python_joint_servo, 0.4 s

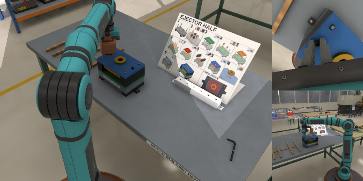R joints -55 0 96 0 84 167, 406 487 143, 0 0 -100, 93 -37 0, 12. Base. Camera 25 -404 793, 38 62 -69, 86 -51 1
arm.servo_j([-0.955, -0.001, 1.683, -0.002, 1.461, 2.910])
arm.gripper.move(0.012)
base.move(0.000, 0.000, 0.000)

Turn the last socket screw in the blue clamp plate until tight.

arm.servo_j([-0.955, 0.000, 1.682, -0.002, 1.462, 2.818])
arm.gripper.move(0.000)
